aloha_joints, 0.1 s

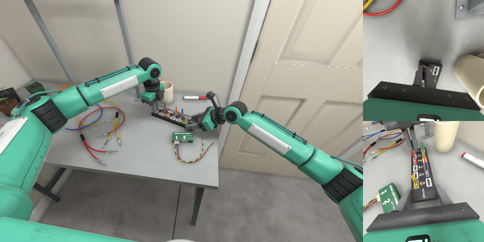R joints 55 28 -64 95 74 -48 -18, 640 38 21, 26 76 -60, 95 -32 0, 64. L joints 76 34 -75 81 77 -95 115, 682 218 34, 0 1 -100, 95 -32 0, 6. Torso joints 537. Camera 134 12 531, 70 10 -71, 15 -99 0
[1.321, 0.601, -1.308, 1.411, 1.342, -1.656, 2.014, 0.06, 0.965, 0.483, -1.121, 1.656, 1.300, -0.836, -0.318, 0.58, 0.537]

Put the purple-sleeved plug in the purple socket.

[1.320, 0.602, -1.308, 1.413, 1.336, -1.652, 2.024, 0.17, 0.963, 0.478, -1.132, 1.645, 1.293, -0.844, -0.320, 0.49, 0.537]
